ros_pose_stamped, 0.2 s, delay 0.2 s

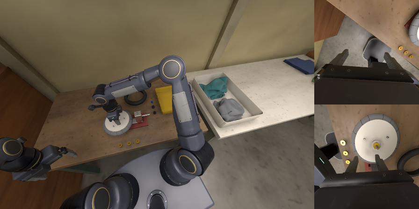R 415 74 941, -1 0 -100, 99 -12 -1, 52. L 253 338 992, 1 0 -100, 36 -93 0, 110. Base. Camera 40 -27 1508, 55 -23 -80, -38 -92 0
right_pose: {position: {x: 0.4148, y: 0.0739, z: 0.9414}, orientation: {x: -0.748, y: -0.664, z: 0.004, w: 0.004}}
right_gripper: {position: 0.0516}
left_pose: {position: {x: 0.2525, y: 0.3377, z: 0.9917}, orientation: {x: 0.984, y: 0.181, z: 0.003, w: 0.001}}
left_gripper: {position: 0.1100}
base: {forward: 0.0000, left: 0.0000, turn_left: 0.000}

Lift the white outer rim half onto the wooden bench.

right_pose: {position: {x: 0.4539, y: 0.0936, z: 0.9177}, orientation: {x: -0.747, y: -0.664, z: 0.001, w: 0.002}}
left_pose: {position: {x: 0.2524, y: 0.3378, z: 0.9912}, orientation: {x: 0.984, y: 0.181, z: 0.002, w: 0.001}}
